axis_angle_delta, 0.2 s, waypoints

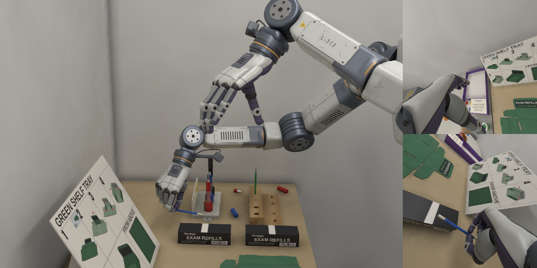R 578 -476 67, 7 -10 -99, 76 65 -1, 0, tips 17 37 106, 19 53 108, 7 44 65, -10 42 58, -22 41 53. L 625 -9 452, 0 0 -100, -100 0 0, 96, tips 15 12 123, 21 -106 124, 4 -106 125, -13 -107 122, -28 -104 102. Base. Camera 1090 915 718, -38 -88 -27, -92 40 0

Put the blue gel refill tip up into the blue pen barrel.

right position: -1.2 0.8 0.4; rotation: 0.02 -0.02 -1.00 17.1; thumb: 0.1 0.5 -0.2; index: 0.0 -0.4 -0.2; middle: 0.0 0.0 0.0; ring: 0.0 0.0 0.0; little: 0.1 -0.1 0.1
left position: 0.0 0.0 0.0
base: 0.0 0.0 0.0
